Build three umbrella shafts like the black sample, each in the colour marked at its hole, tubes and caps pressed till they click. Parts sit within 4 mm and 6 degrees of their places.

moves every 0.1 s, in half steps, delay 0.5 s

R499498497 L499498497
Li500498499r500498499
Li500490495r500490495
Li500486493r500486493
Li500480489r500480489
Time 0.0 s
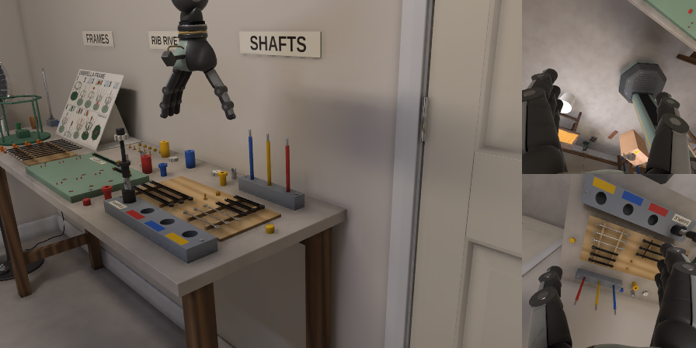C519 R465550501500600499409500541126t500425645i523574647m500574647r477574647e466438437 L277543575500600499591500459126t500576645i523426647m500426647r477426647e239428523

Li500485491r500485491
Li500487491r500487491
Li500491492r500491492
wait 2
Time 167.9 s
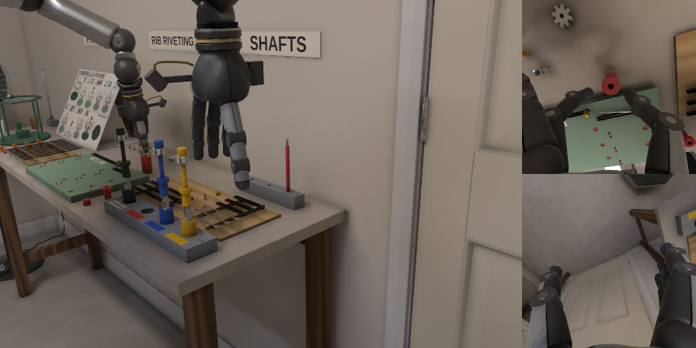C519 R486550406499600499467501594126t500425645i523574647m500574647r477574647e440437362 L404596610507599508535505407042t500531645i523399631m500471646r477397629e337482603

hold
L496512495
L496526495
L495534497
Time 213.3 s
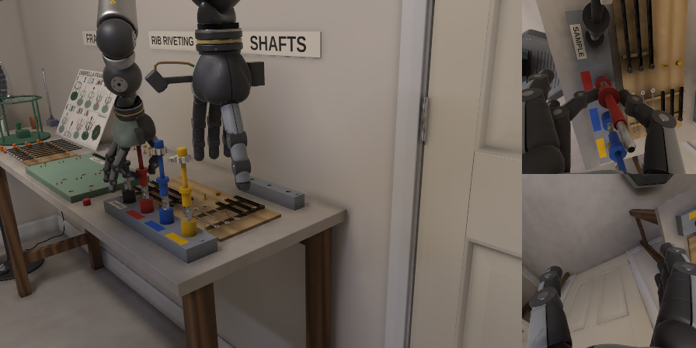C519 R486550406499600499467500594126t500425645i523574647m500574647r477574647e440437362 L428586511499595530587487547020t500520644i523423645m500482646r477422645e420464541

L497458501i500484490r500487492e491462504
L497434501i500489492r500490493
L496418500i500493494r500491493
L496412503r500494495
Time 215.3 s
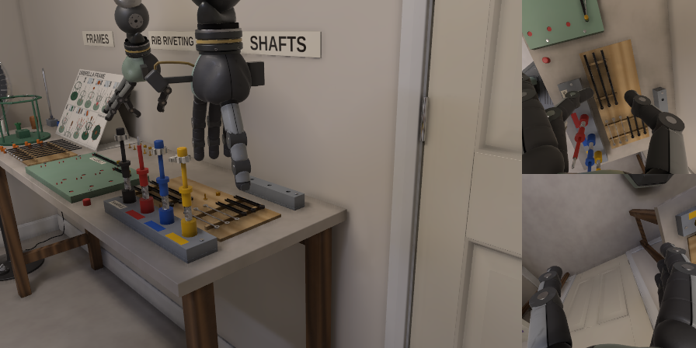C519 R486550406499600499467500594126t500425645i523574647m500574647r477574647e440437362 L425559559498596528593491536041t500530645i523400631m500471647r477398629e384444580

L492528601498510503500e456548530
L492534601499510502500e460552526
L494536597501510503500e468554521
L492540596501510503500e478554515
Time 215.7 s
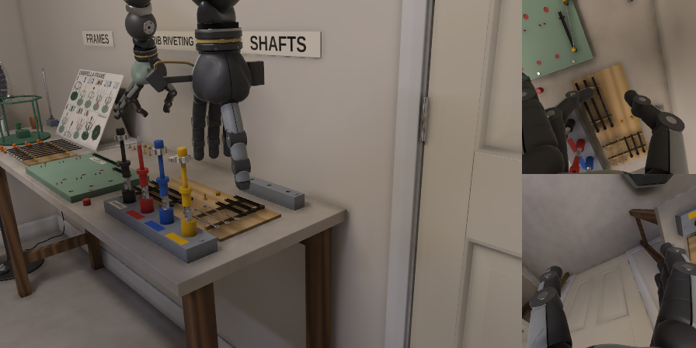C519 R486550406499600499467500594126t500425645i523574647m500574647r477574647e440437362 L424563579498596527595493531041t500530645i523400631m500471647r477398629e374452590

L493544595501510503500e485548510
L494548593500510500500e492544507
L494552588500508500500e503550504
L492560585501508503500e513552501
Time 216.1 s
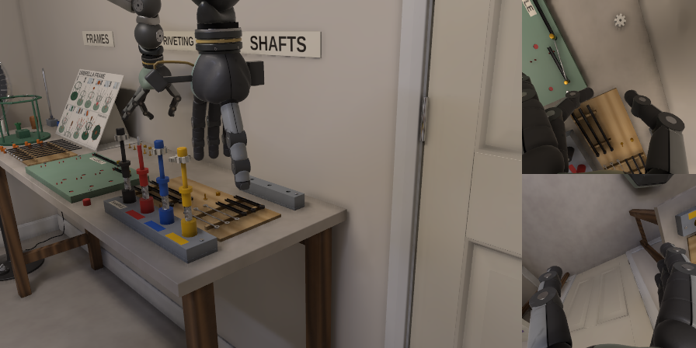C519 R486550406499600499467500594126t500425645i523574647m500574647r477574647e440437362 L422571601497597526597497524041t500530645i523400631m500471647r477398629e363463597

L494568577501508503500e530542491
L498578565500508500500e538546489
L498580549500506500500e536554485
L498570529500504500500e531552485
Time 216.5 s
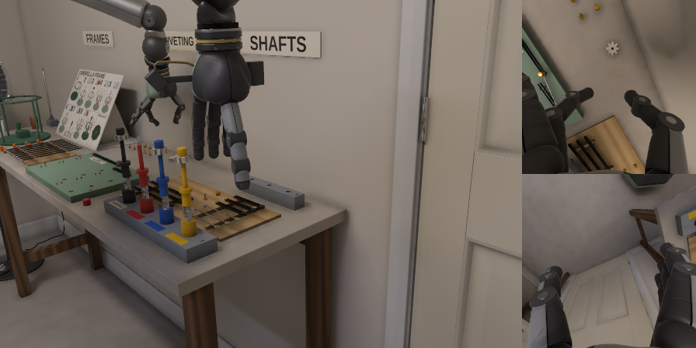C519 R486550406499600499467500594126t500425645i523574647m500574647r477574647e440437362 L421581622497597526599499517041t500530645i523400631m500471647r477398629e359474600

L500550509500504500500e526536487
L500526500e517522491
L499506497
hold
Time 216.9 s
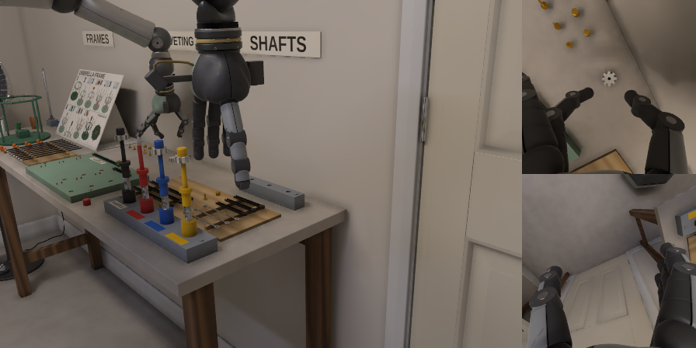C519 R486550406499600499467501594126t500425645i523574647m500574647r477574647e440437362 L420599640496597525599501511041t500530645i523400631m500471647r477398629e365487598

hold
hold
hold
hold
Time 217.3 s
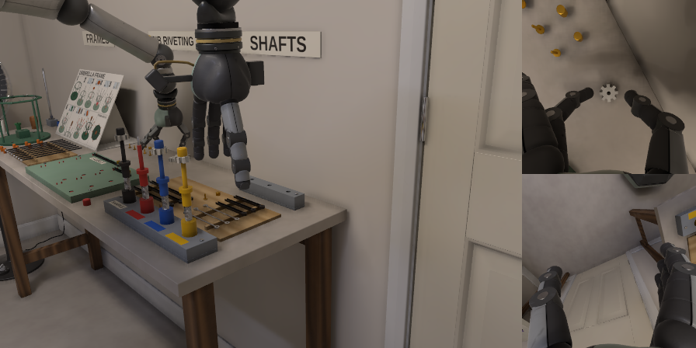C519 R486550406499600499467501594126t500425645i523574647m500574647r477574647e440437362 L420607641496597525600502509041t500530645i523400631m500471647r477398629e368492597

L500496496
hold
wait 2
L497504494500506500500
L496512491500512500500
